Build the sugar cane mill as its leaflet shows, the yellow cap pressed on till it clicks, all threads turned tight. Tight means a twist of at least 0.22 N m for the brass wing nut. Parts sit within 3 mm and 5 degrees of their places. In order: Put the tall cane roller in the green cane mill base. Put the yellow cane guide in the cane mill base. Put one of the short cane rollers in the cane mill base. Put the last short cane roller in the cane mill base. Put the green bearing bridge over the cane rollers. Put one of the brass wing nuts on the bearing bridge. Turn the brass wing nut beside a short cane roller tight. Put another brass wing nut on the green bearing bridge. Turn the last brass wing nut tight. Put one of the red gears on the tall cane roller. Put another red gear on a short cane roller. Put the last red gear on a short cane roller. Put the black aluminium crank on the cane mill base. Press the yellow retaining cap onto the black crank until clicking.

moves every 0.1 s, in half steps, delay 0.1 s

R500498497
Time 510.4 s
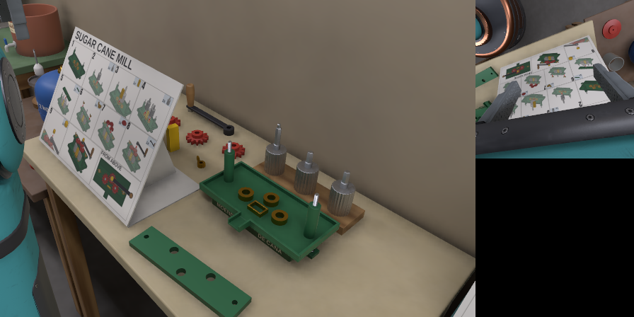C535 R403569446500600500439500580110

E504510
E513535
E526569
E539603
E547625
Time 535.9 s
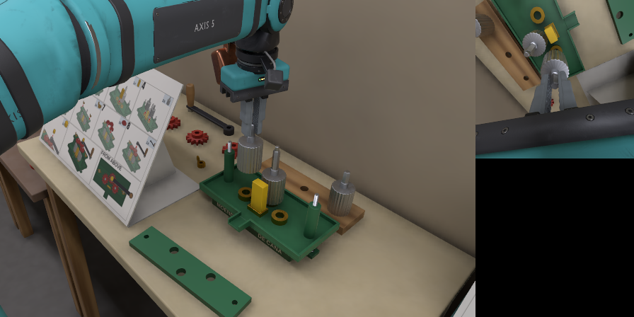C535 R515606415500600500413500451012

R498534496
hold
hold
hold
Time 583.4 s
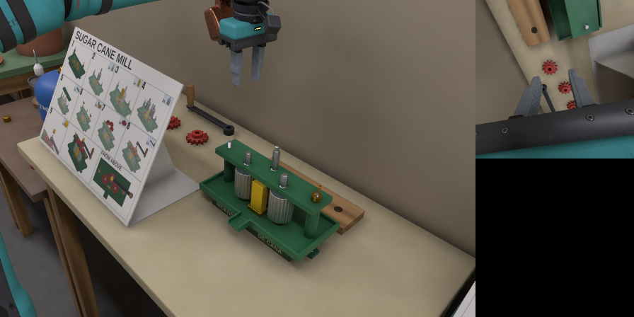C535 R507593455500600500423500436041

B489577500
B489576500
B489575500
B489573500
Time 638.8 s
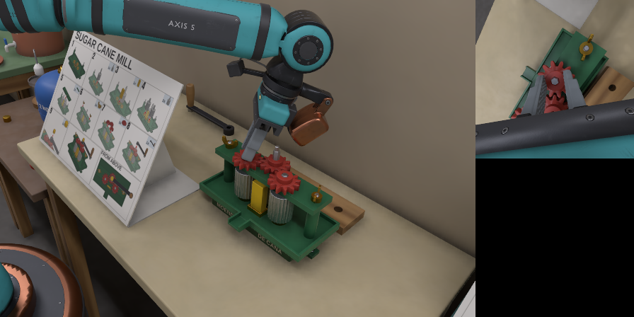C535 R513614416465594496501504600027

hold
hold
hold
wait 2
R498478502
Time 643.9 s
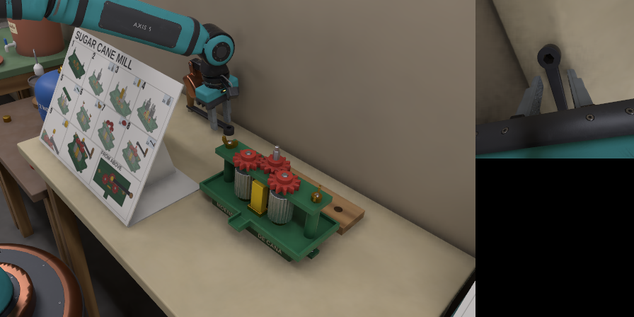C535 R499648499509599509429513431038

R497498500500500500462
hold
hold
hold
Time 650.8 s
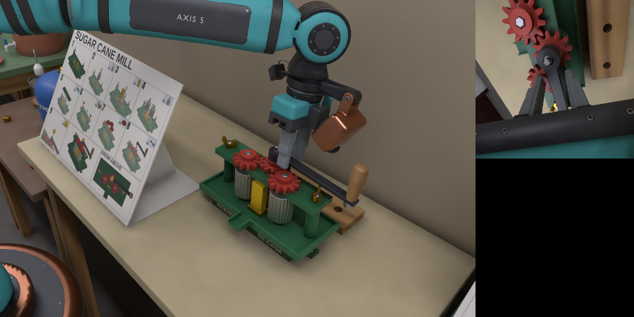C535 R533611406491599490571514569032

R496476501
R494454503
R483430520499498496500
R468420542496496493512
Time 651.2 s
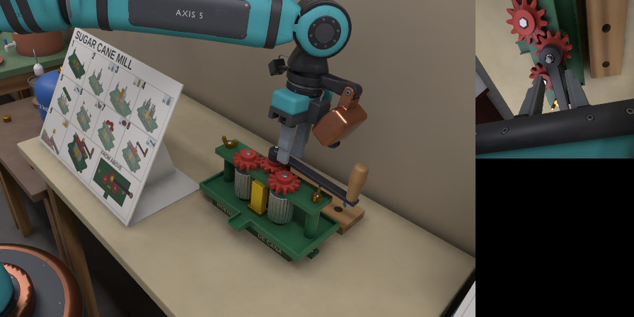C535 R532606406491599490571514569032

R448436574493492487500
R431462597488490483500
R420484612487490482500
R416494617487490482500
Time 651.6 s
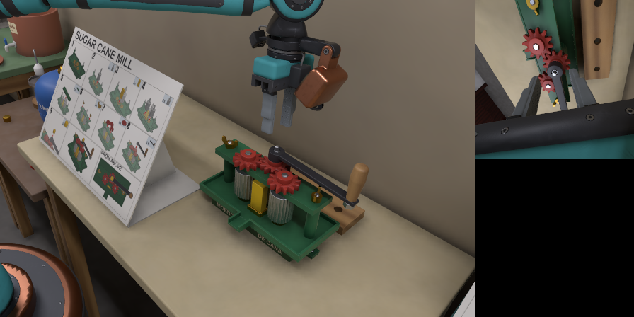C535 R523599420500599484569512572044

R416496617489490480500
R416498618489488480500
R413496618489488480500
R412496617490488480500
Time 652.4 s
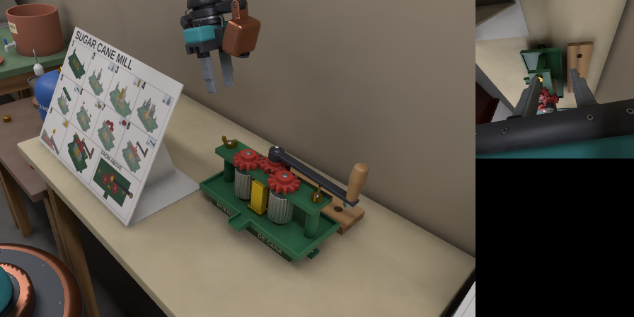C535 R496598457524593473561507579044

R399496607491488479500
R399496605491488479500
R397496603490486480500
R396496602492486481500
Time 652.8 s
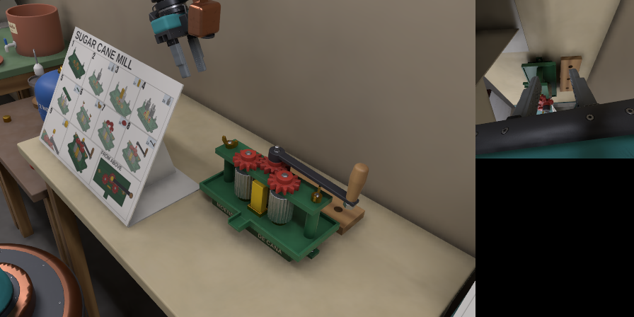C535 R480598474537588470557505582044

R393494598492486481500
R390496594494488480500
R389494594493488478500
R388496592492488479500
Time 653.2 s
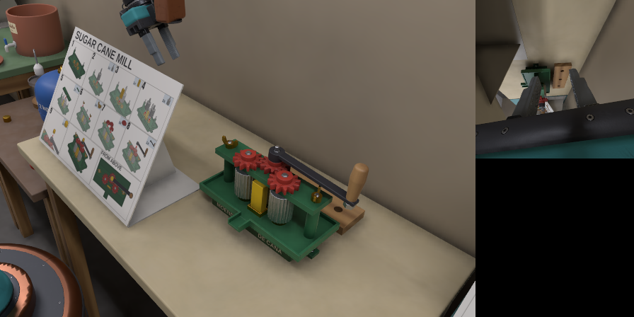C535 R463597490549581469551502586044

R390500593492486479500
R393508591494486481500
R401528582495488482500
R414550569495490487500
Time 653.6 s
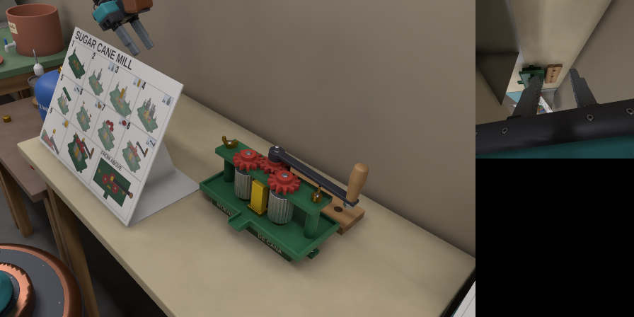C535 R446598504561573469545500589044

R438576551497494490500
R459592535497496495500
R477600517498498496500
R488600508
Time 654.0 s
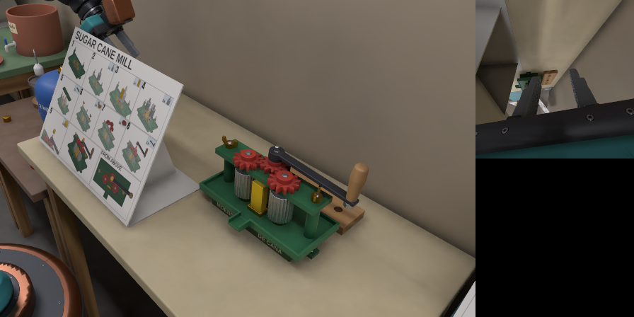C535 R438612511565570470542500591044

R494598501
R497598499
R499598498
R501596497
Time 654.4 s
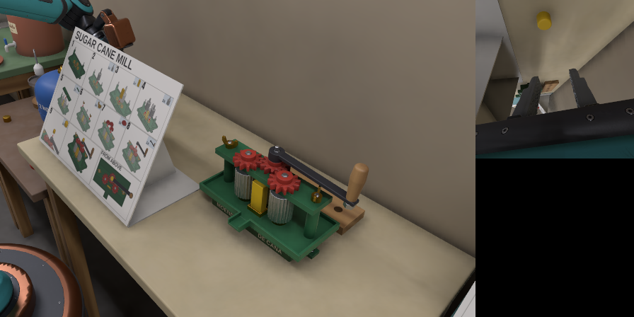C535 R437628512566569470542500591044

R501586497
R499572498
R498546496
hold
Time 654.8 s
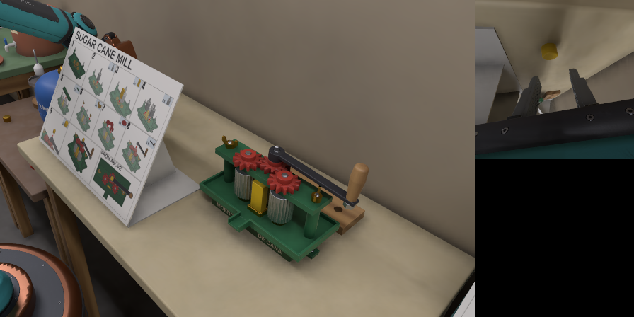C535 R437640512566569470542500591044

hold
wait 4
R501498497
R503500497
hold
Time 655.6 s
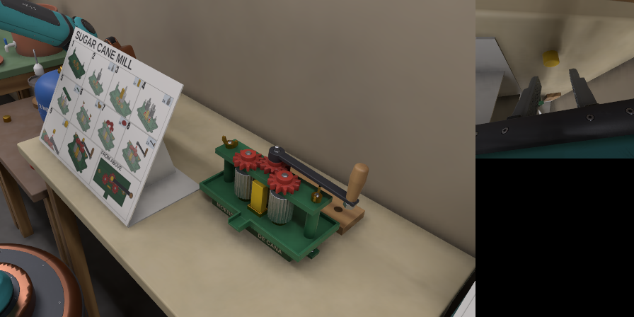C535 R438641512565569470542500591044

hold
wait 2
R497510499
R497522499
R497532499
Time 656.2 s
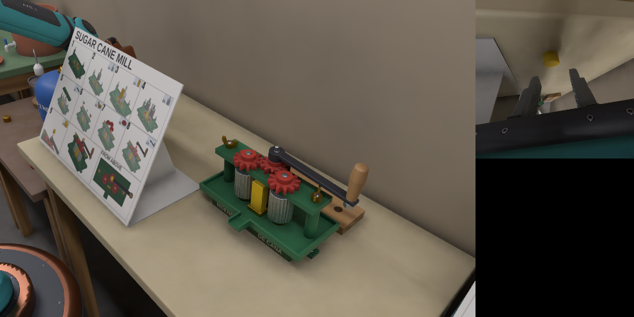C535 R438642512565569470542500591044

R499534498
R499524498
hold
hold
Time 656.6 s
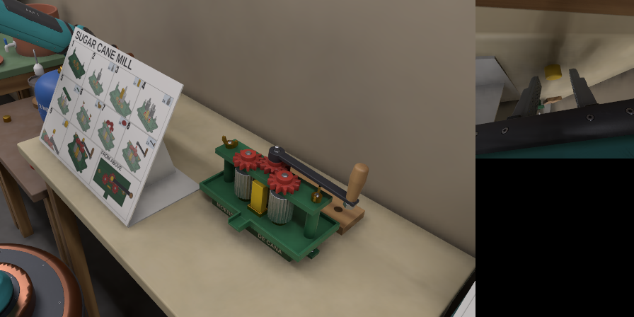C535 R438647512565569470542500591044

hold
R498498496500500500460
R499498498500500500460
R499498498500500500463
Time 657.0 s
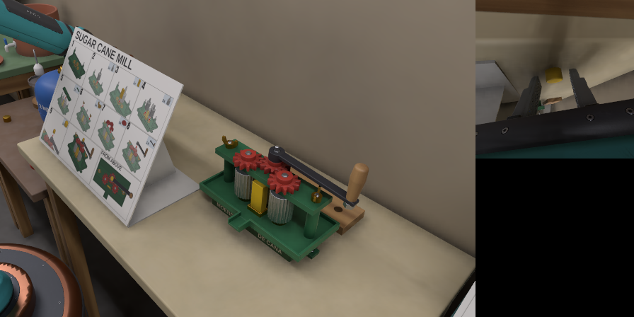C535 R438648512565569470542500591027

hold
hold
hold
R499476498
R499452498
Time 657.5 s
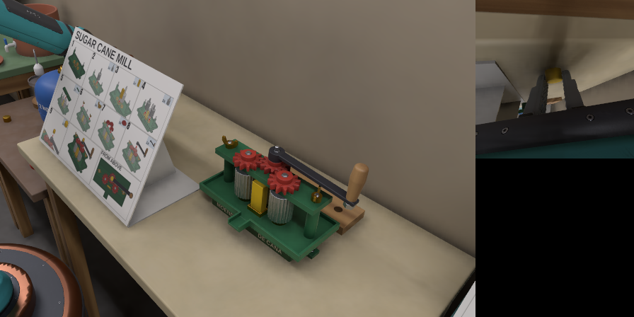C535 R438647512565569470542500591023

R499418498
R500394496
R501380497
R501374497
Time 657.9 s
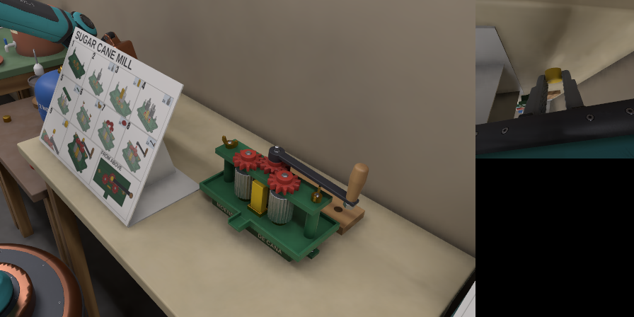C535 R438633512565570470541500591023

R499374498
R501374497
R504372494
R510372489
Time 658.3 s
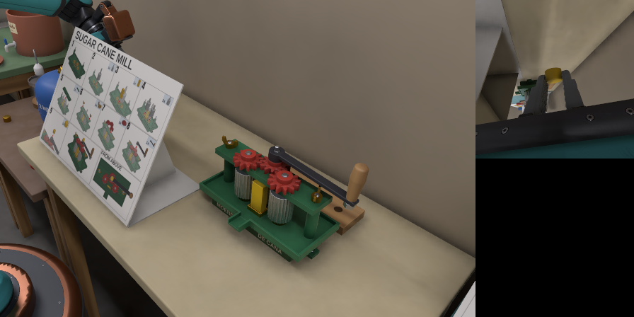C535 R438613512565570470542500591023

R528380474
R546390457
R572416436502502499500
R591442421
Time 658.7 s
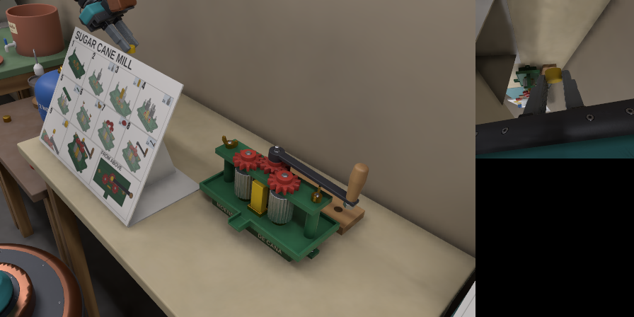C535 R444596506565570470542500591023

R606468409499504498500
R613484405499504498500
R613494402
R614498401499504498500
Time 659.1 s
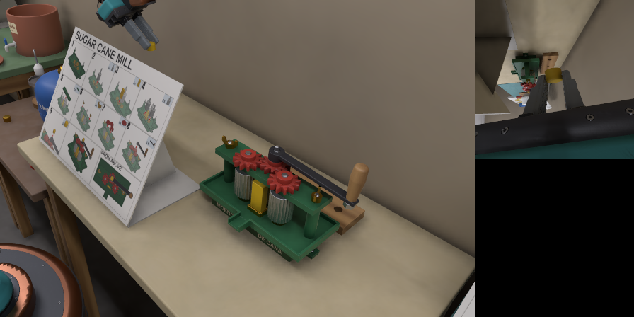C535 R461592492564570469544500590023

R613498398
R612498396499504498500
R608498393
R604498392501504497500
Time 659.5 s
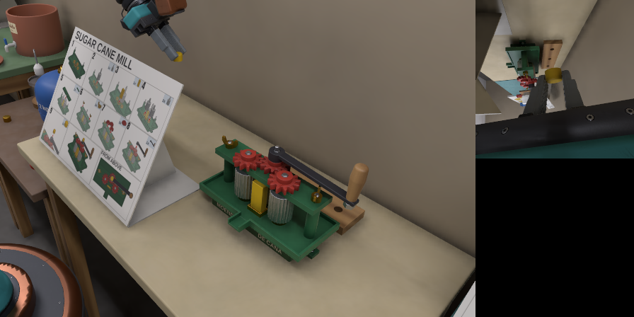C535 R479592476563570467545501589023

R600498388
R599498386501504497500
R597498382499504498500
R593498381
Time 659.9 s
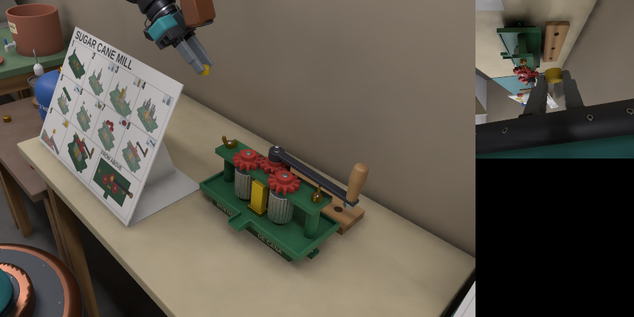C535 R495592459563570467547500588023

R589500378499504498500
R588500376499504498500
R584500375
R584498374499504498500
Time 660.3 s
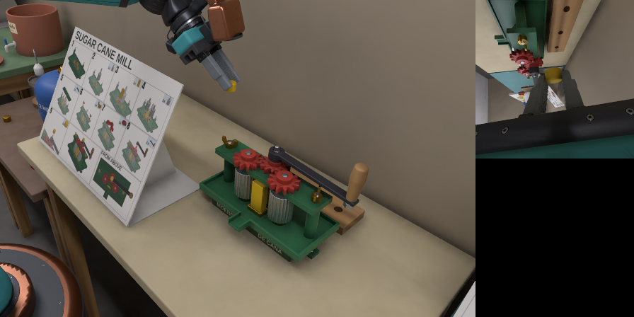C535 R510592439562570465549500587023

R583498374499504498500
R581502374
R576516383499504498500
R564534399
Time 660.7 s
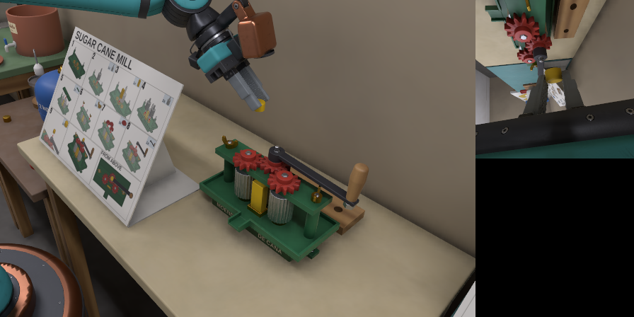C535 R523592420562570464550500587023

R543550431
R523554464
R506542487
hold
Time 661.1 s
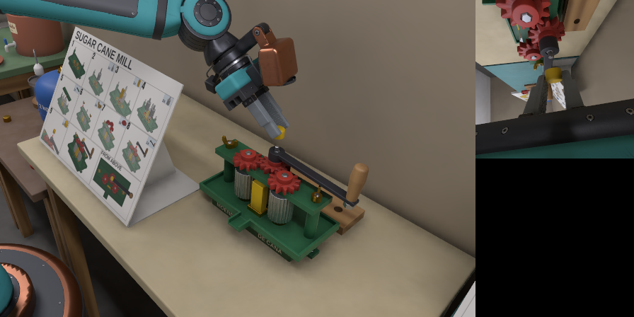C535 R529600411562570463551500586023

hold
hold
hold
hold
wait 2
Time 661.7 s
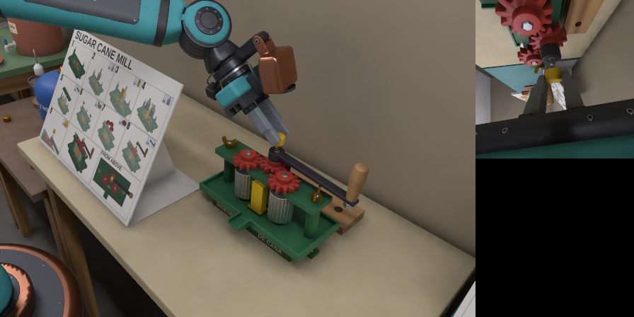C535 R529602411562570463551500586023

R497496502
R495496503
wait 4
R498504501
R500512500
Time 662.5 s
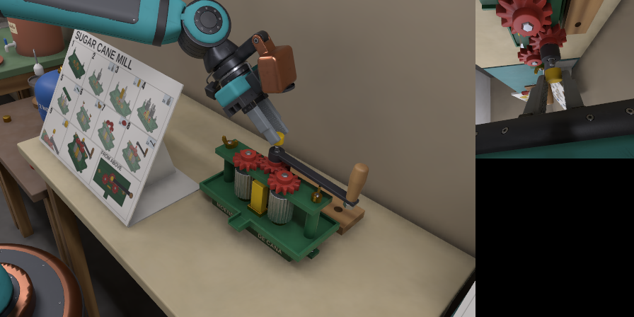C535 R528602411562570463551500586023

R500520500
R500522500
R498522501
R497520499
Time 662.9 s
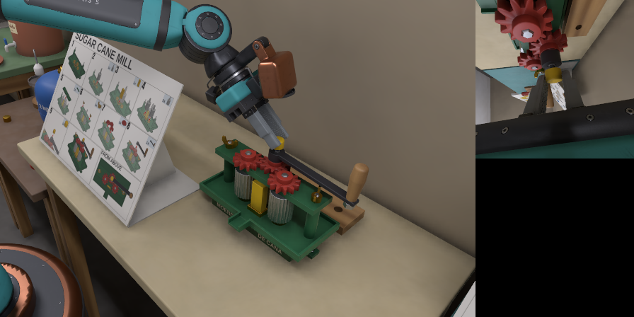C535 R529605411562570463551500586023

R496514500
hold
R498510501
hold
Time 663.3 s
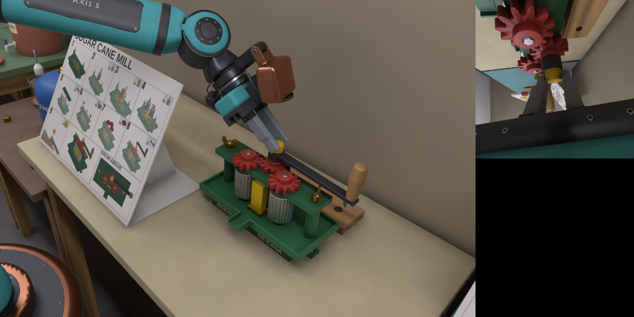C535 R529606411562569463551500586023

hold
R497502499
R497496499
R497492499
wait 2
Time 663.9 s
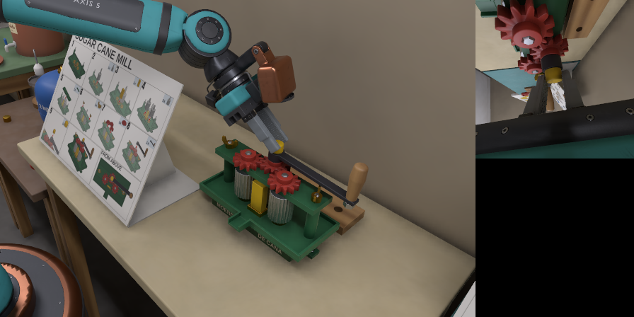C535 R529606411562570463551500586023

hold
R497490502
hold
hold
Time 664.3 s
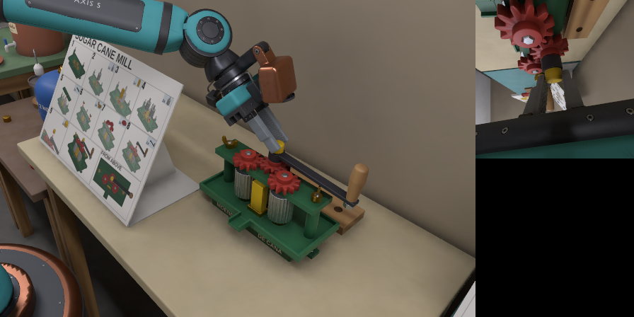C535 R529606411561570464551500586023

hold
R496490500499500498513
hold
hold
hold
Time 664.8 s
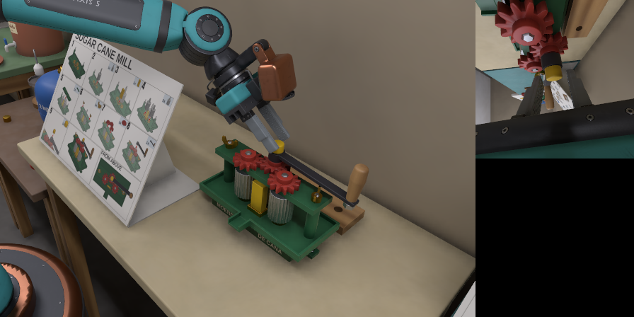C535 R528605411562570463551500586036

hold
hold
hold
R498482501
R498462501
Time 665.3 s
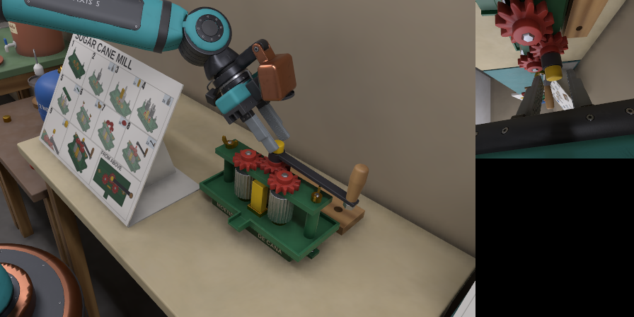C535 R529605411562570463551500586036

R497434502504500507500
R494416501509500515534
R490418503519500533500
R487428505530500550500
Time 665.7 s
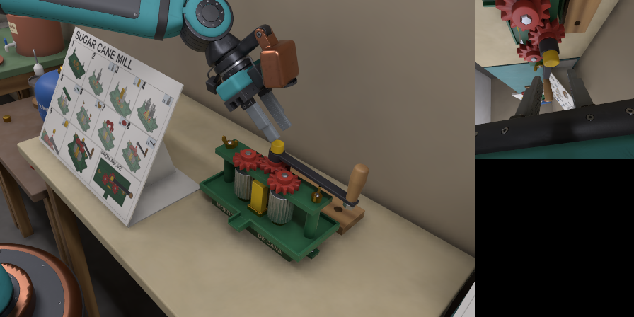C535 R528596411558573465551500586060

R485442509537500562500
R484450512540498567500
R482452513542498566500
R481454511540498562500
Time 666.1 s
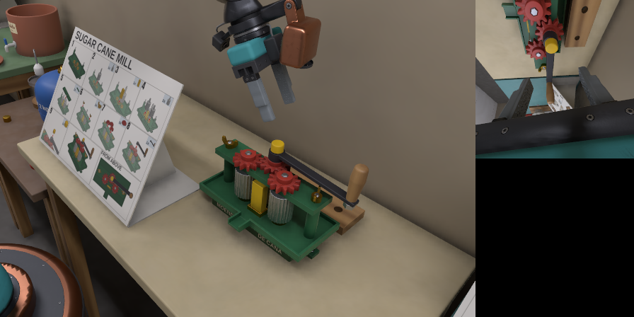C535 R526587412532593481551500586070

R483460510533500555500
R485468506525500543500
hold
R494488501508500514500
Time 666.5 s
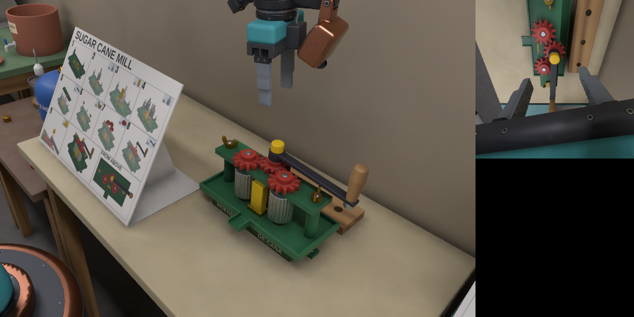C535 R524581414504600498551500586070

hold
hold
hold
hold
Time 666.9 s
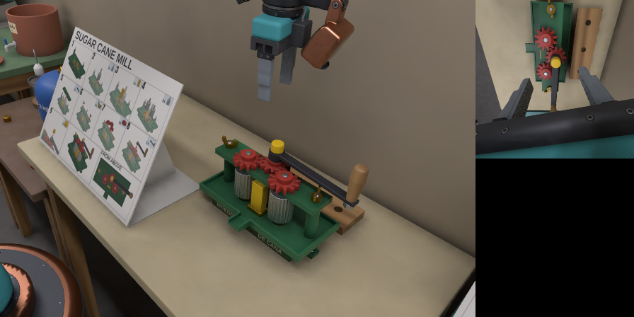C535 R524580414500600500551500586070

hold
hold
hold
hold
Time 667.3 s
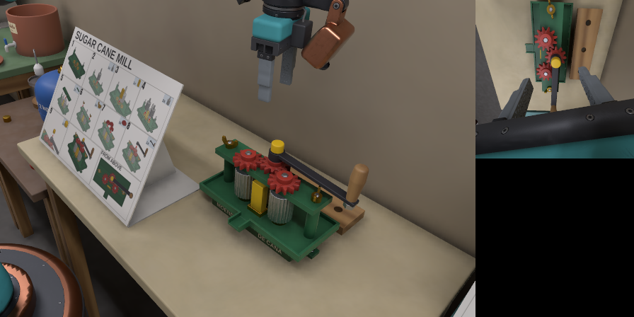C535 R524580414500600500551500586070

hold
hold
hold
hold
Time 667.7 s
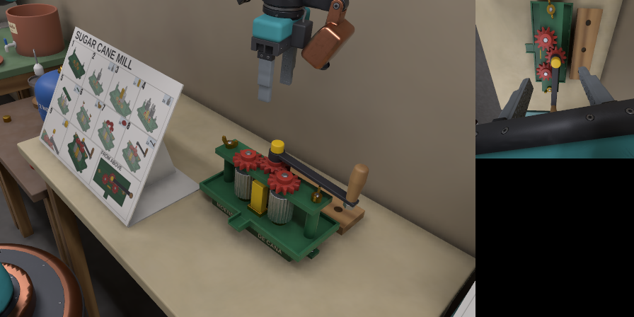C535 R524580414500600500551500586070

done
